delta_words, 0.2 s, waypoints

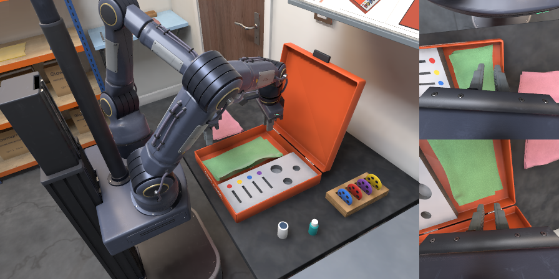R 136 620 776, 2 98 18, -27 -17 95, 18. L -68 620 725, -6 100 -6, -26 4 97, 18. Base. Camera 725, -7 65 76, 99 10 0

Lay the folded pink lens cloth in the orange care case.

R left 10 up 3 away 17 tipnear 3 cw 8 L left 18 up 3 away 47 cw 8 tipright 1 B500500500
